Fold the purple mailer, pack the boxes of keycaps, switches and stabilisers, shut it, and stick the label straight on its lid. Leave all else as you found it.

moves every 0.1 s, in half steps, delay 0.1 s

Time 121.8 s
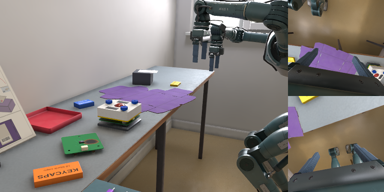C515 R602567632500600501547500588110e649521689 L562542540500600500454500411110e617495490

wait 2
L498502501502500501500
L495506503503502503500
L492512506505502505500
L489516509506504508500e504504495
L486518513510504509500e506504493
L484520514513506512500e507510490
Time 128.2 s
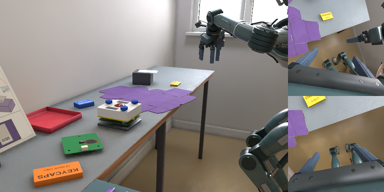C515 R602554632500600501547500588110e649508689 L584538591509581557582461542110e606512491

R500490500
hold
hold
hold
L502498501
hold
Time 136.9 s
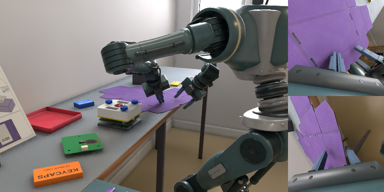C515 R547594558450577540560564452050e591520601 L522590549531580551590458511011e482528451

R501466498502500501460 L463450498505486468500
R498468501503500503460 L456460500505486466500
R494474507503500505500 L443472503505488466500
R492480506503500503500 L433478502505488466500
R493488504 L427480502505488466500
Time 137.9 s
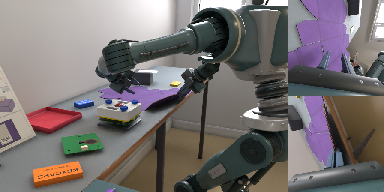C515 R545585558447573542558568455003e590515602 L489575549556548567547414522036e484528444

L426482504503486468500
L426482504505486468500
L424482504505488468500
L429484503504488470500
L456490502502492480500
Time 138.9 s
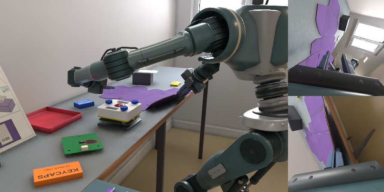C515 R545585558447574542558567454003e590515602 L468570550559526576514403522036e483534453

R505462512459500491500
R503468513457498490500
R501472517459496491500
R501476519460494489500 L505502505
R496482515465494484500 L526512534
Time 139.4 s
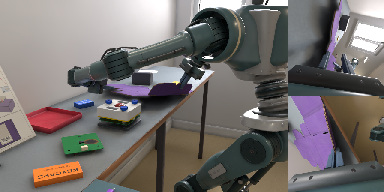C515 R546576562455589510566540436003e612508616 L468570550559526577514403522036e483534453

R490492512469492477500 L548524565500502500500
R489498509473490472500 L560530583500512500500
R489498509473490470500 L559528579500522500482
R490500507473490472500 L543518556500518500500
R490502507473490472500 L524510527500508500465
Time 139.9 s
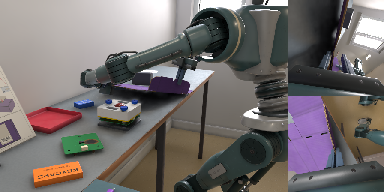C515 R543574565479597486576507436003e614506617 L482576568567526569516403520026e484540469

R490502507473490472500 L508504508
R490502506473490472500
R490502506473490470500
R490506506475490470500 L500496500502500501500
R489510503478490469500 L500496500512502510500e497496497
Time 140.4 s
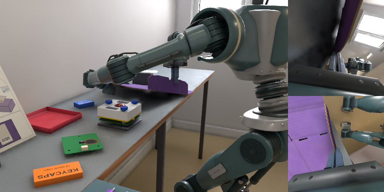C515 R540574568506592463579472445003e606513613 L483577569568526569517403520003e484540470

R489512503478490467500 L500494500524506519500
R489514501481490466500 L500494500528508525500
R489516503481490466500 L500494500530506525500
R491518502479490465500 L501496496530506525500
R492516500481490466500 L501496496532506526500
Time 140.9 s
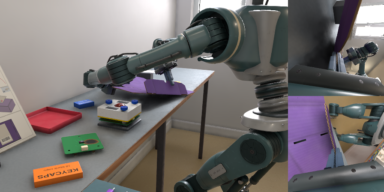C515 R536578569536578449570441459003e590521601 L484575568568523569536407496003e484541469

R494514498487492473500 L504496495532506528500
R499510498492496483518 L504496495531504529500
R506502493499506502500 L506494493529504529500
R509492490505516520529 L510494493527506528500
R516486486506520531500 L513496491525508530500
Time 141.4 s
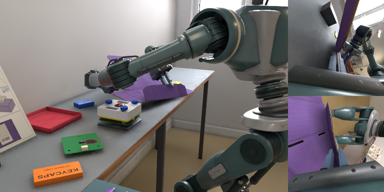C515 R536579567539573444565435461025e588524598 L485573567566520572555422471003e485543464

R521488477503522534527e591482577 L513496491524508532500
R523498471501522534500e588486564 L511496489524508532500
R523506469501520534519e584498550 L511496489526508532500
R521516470500518535500 L511498489524506532500
R518516474500516537500 L511498489524506532500
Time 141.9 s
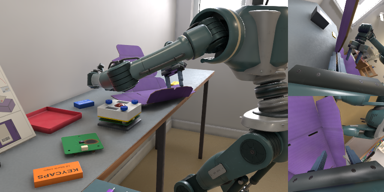C515 R542580560505580441573457448062e610522614 L488572565565519573570448451003e486544459

R515482490499516533500 L511498489524506534500
R513444506500516531500 L513498489524506534500
R519438520500518531500 L518496495524506532500
R532458528500516529500 L522498502524508532500
R549480541500516529500 L527500514524510532500
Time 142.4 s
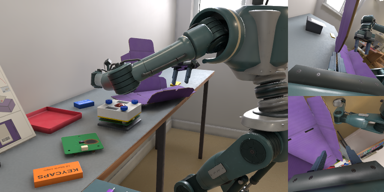C515 R547570562473577442574478437062e632520621 L492571563564520574577480439003e487545454

R561492548500516529500 L529502523523512529500e500506516
R570498553500516529500 L530504540515512519500
R572498553500516529482 L530506556508514508500
R574500554500516529500 L529514566504514499500
R572500553500516529500 L529518568503514497500
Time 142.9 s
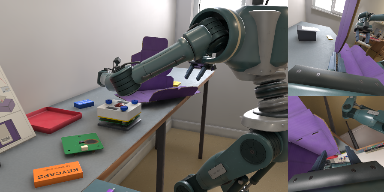C515 R565569575445565448567498426051e668522617 L500572574571517568570498428003e488549467

R570504548498516529500 L528522564505514495500
R563508542498516529500 L526524557505512495500
R551524527500516529500 L519526545506508493500
R541538509502514530500 L512524532505506495500
R530548498501512525500 L504518516505502497500
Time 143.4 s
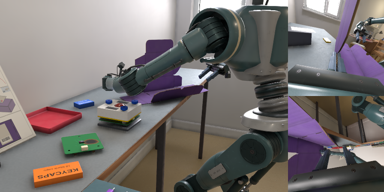C515 R580573583423547457554513417044e692519604 L506578587579509561561497421003e494554488

R524552494502512523500
R519552491501510519500 L498502501
R514534496501508511500
R505512497501502504500
hold
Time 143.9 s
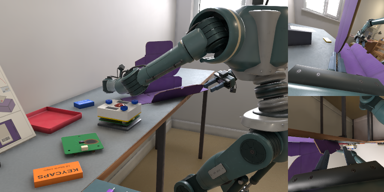C515 R584583582414537464545520413044e694522601 L506579588579509561561497421003e494555489

hold
R492528506 L500502500
R481548515502502501500 L500504500
R470526533507502506500 L502504501499500502500
R460488547515500513500
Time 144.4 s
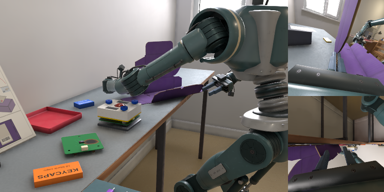C515 R580588585413536465544523413044e691528603 L506580588579509561561497421003e494555489

R447474541518504516500 L500500500
R437478526517506515500
R436486505513506512500
R441488488510502509488
R449492475508494502500
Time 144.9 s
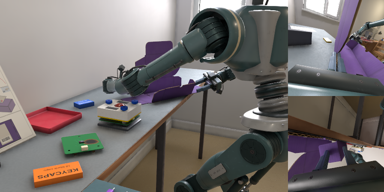C515 R566584590409530472538539416039e684536605 L506580588579509561561498421003e495555489

R457498469505486497480
R469502469506480493500
R480506467507478491490
R491508475507478491490
R497508481504480493500e467476522
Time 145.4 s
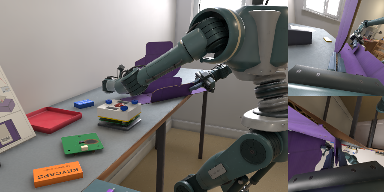C515 R559584582416536459554541426010e673533613 L505579588579510561561498421003e494554489

R499506489504488495500
R497502497501496498515
R498498506497508503500
R503496519494520507523
R513496527493524509500
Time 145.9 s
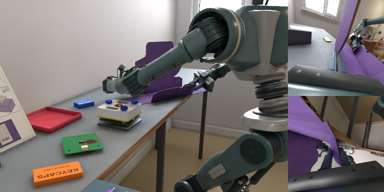C515 R559584583415536460552540425033e672532613 L506580588579510560561498421003e495555489

R521496531493522509514 L500500500
R531498531493520504500
R540498534490516499500
R546500544487516496500
R543502560485520494461
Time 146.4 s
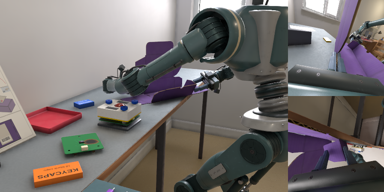C515 R566583591409531472539536415047e682534607 L506579588579509561561498421003e494555489

R525504575483522493500
R502502588481520493500
R488500596481520493500
R485500598482522491500
R476502593482522491500 L500500500502500501500
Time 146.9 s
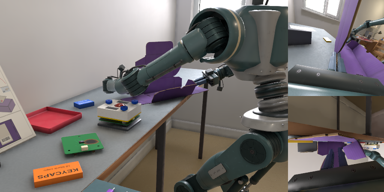C515 R568584615407535485522517404005e684530607 L506580588579509561561497421003e494555489

R468502586484522491500
R456504577483520493500
R449506563483520493500
R440508529487516494500
R440506493493510496500
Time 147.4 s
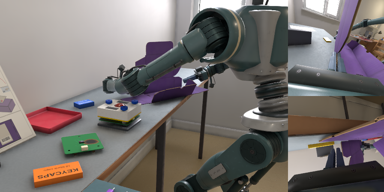C515 R558585632408539495507503400005e674531613 L506580588579509561561498421003e494555489

R467506464502492499500e472500511
R498502448512474503500e500498500
R517500440517466507500
R515500438517464507500
R498502439517464507500
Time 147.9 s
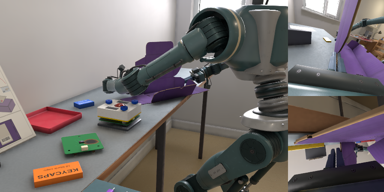C515 R554586620409538481525511404005e669532614 L506580588579509560561498421003e495554489

R481502441516464509500
R468502435514464510500
R464502434510466509500
R455500454507474506500
R447498483
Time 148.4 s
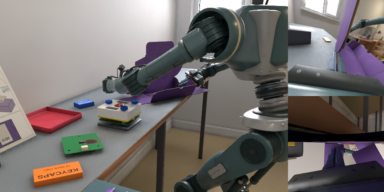C515 R547586605416534459550524417005e660536615 L506579588579509560561498421003e495554489

R446498506500504500500
R456500515500514500500
R473500513500514500500
hold
hold
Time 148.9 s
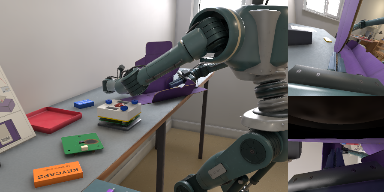C515 R538586606413534464545525414005e654538616 L506579588578509562562498422003e495555489

hold
R537492494
R575486490501500498500
R598486505500498494500e579458493
R600490520497494489540
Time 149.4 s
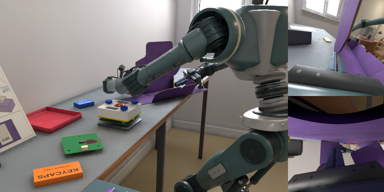C515 R551584606414536464546524414005e665533615 L506579588579509561561498421003e495555489

R603492527498494485540
R606494523498494485540
R609496520498494485540
R609498518498494485540
R612498517498494485540
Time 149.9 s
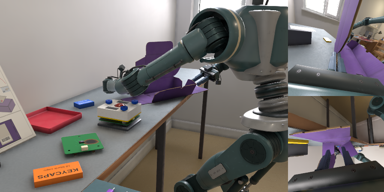C515 R575583612420545460552517416040e680524611 L506580588579509561561498421003e495555489

R610498516498494485540
R598502513498494485540
R578508509498494485540 L498498499502500499500
R539522501498494485539 L491486495510500486500
R497532487498494485500 L486476490519500478500
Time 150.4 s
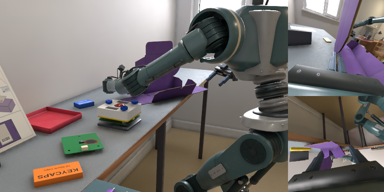C515 R600584615430556455558507419089e693517603 L505578588579505561561498421003e495555489

R454526464496494484500 L490482491515500483500
R435510451500496485500 L497494497
R447488460509498496500 L503508503496500505500
R470472481518500509500 L507518506490500514500
R474454482528500512500 L510522507488500520500
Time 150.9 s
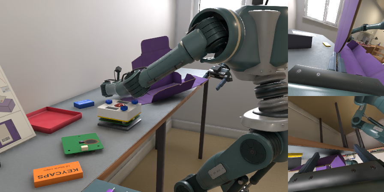C515 R590586607436562455561505421110e687519607 L504577587579499561561497421003e496556490

R459442474535502508500 L510522507488500520500
R447446467538504504500 L505516504492500512500
R443458465538506504500e486488513 L500508500
R443474465536506506500
R445484468532506505500
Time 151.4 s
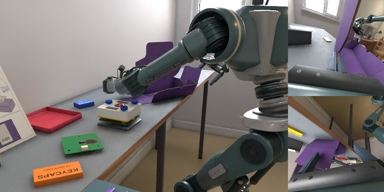C515 R577573598430568480557536426110e687515608 L506580588579510561561498421003e495555489

R450496470530506504500
R454500473531508502500
R455504475529510500500e438534528
R456508477527514493500e425544531
R461510483524518488477e408540530
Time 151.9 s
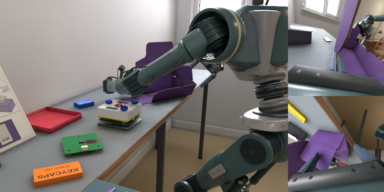C515 R565573590429571503552555434110e673522615 L506580588579510561561498421003e495555489

R463504492521520483500e398528530 L500506500497500503500
R467500499517520478461
R470498504511518474500 L500506500
R474500503506518471468
R472510496499514466500
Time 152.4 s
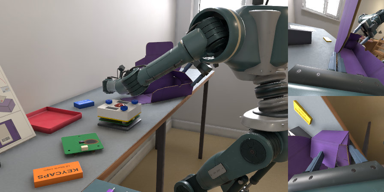C515 R557573589447581525551554433071e646525621 L506580588579510561561498421003e495555489

R470520489492510462482
R473528486487502463500
R482532489485494465500
R499536496486486467500
R510536503487480472507
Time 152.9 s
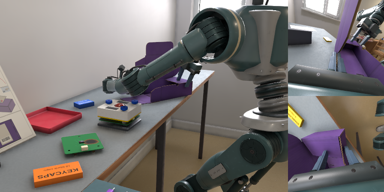C515 R552580587475595517564530430053e627525619 L506580588579510561561498421003e495555489

R520530510492474475500
R526524511496468478514
R528518512500466479500
R528512512501464482513
R528508512500462485500
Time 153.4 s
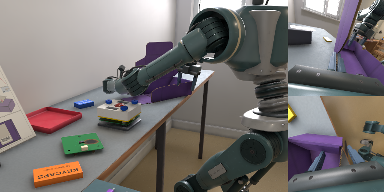C515 R558585589490599510586513451080e628523620 L506580588579510561561498421003e495555489

R528504512499462489509
R522502512498462491500
R517502515498462493500
R510500517498462493500
R506500516498462493489
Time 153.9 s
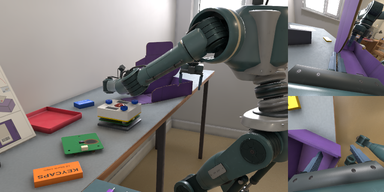C515 R563585592494600507598507480089e632522621 L506580588579510561561498421003e495555489

R500498516497462495500
R495500517497462495482
R491498516497460495500
R488498513499460496485e487486501
R486500513499460496500
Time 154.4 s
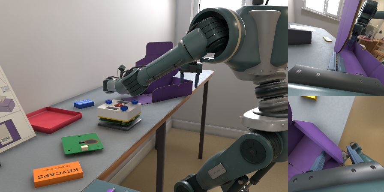C515 R562585596497600503599502516063e633520621 L506580588579510561561498421003e495555489

R488502513497460495483
R489502511497462497500
R489504509499462498482
R492504506501460498500
R494506507502464501500
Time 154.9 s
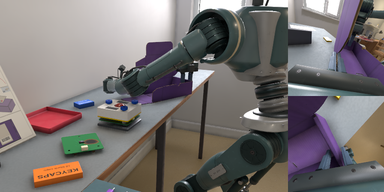C515 R558585598500600500585500553028e629519620 L506580588578510561562498421003e494555489

R488512507514480510500
R483516510526494518500
R482514512531500521500
R485512517533500524500
R484508520532500526500
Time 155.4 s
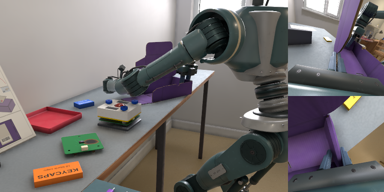C515 R555588601484597520579500561029e630519621 L506580588578510561562498421003e494555489

R483506522533500524500
R483502524533502524500
R485500523530502521500
R493502519519502514500
R502502515509502505490
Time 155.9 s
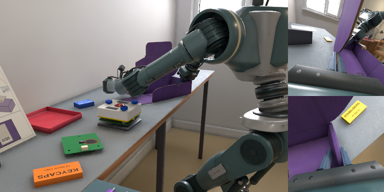C515 R552588605466585541579501562029e631522621 L506580588578510562562498422003e494555488

R510500515504502501490
R513498514502504499490
R513500514503504497490
R507500510504504495490
R504502507504504495491
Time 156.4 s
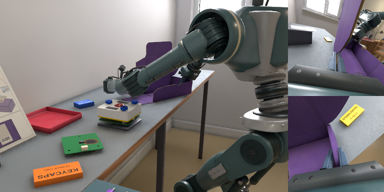C515 R553587607464584542578502562014e635521621 L506580589578510562562498422003e494555489

R503502505501504496493
R501502504501504496495
R501502504501504496495
R500502506501506498495 L501506496
hold
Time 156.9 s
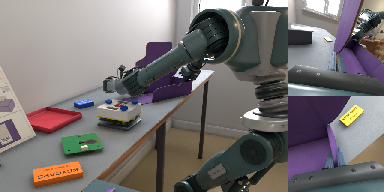C515 R553587607465583542577501563009e634521621 L506580589578510562562499422003e494555489

hold
R498522506501502498500
R496540505501498498506
R498550508502500494500
R500558508504502493500
R502548509508504488500
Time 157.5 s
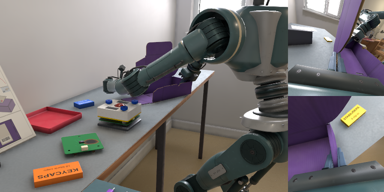C515 R553590607465583542575499566010e634522621 L506580588578510562562499422003e495555489

R504548509511504482510
R506548510511506482508
R500542508509506490500
hold
R495538509 L502506501496504501520
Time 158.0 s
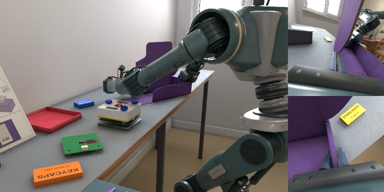C515 R554591607472585544575491566020e630522620 L506580588578510562563499422003e495555489

R494522507505506505500 L502502501
R495508503501506511482 L497496497495504503500
R495500503498506514500 L467486476488502513500e473464476
R497496503501504513500 L439484450478502525500
R499496504502502507500 L421488434475500530500
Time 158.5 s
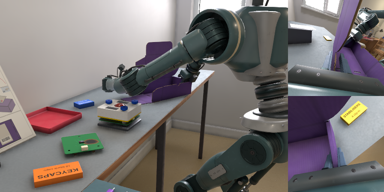C515 R553590607467585540576499565009e634522621 L502579585578519560562498421023e490549484

R498496499 L424500437475498528500
L441510459484486518500
L461516485493472509485
L474522503499466504500
L479522515501464502500
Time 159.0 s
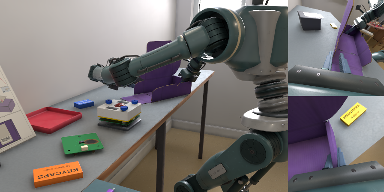C515 R553590607465584541576500565009e634522621 L487580574567540563570497428017e485543474

L484522518500464500500
L491520518500462500500
L501514519499464502500
L509512519499464502500
L518510526499464502500
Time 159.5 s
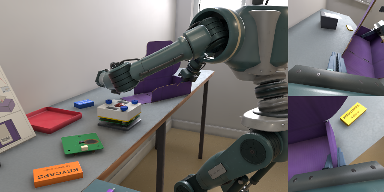C515 R553590607465584541576500565009e634522621 L484585579539541582590499457005e486545463

L528510525501468502500
L542502506506492508500
L549500482509520513500
L552500471511534513500
L555500474513536514500
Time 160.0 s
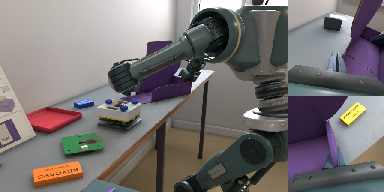C515 R553590607465584541576500565009e634522621 L493586580531539586593507464005e488547459

L560500488513536514500
L563500505513538514500
L569502513511536511500e505516535
L569500519512532508500
L551500533507524504500
